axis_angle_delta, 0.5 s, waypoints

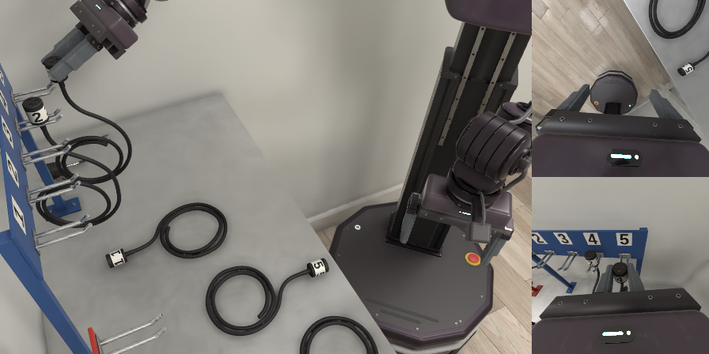R 473 -650 334, 74 -52 -44, -57 -82 0, 24. L 442 -35 131, 0 0 -100, 0 -100 0, 110. Camera 929 -152 728, -64 -23 -73, -34 94 0

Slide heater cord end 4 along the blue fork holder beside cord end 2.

right position: 2.4 -2.5 -0.7; gripper: 0.0
left rotation: -0.71 -0.70 0.00 0.1
